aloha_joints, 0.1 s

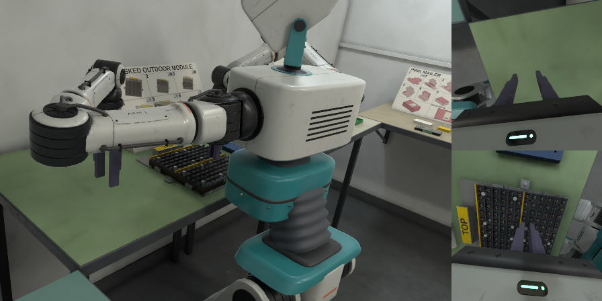R joints 113 18 -112 116 -76 68 -7, 347 -39 57, 0 0 -100, -99 -14 0, 12. L joints 82 90 -74 133 96 -96 -38, 300 360 91, 0 0 -100, 99 14 0, 50. Torso joints 288. Base. Camera -501 755 551, 66 -65 -38, -66 -74 13
[1.438, 1.571, -1.291, 2.327, 1.669, -1.676, -0.669, 0.39, 1.965, 0.319, -1.950, 2.021, -1.327, 1.195, -0.125, 0.09, 0.288, 0.000, 0.000, 0.000]

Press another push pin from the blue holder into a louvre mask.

[1.438, 1.571, -1.291, 2.328, 1.670, -1.676, -0.668, 0.39, 1.990, 0.472, -1.969, 2.086, -1.331, 1.225, -0.213, 0.14, 0.288, 0.000, 0.000, 0.000]
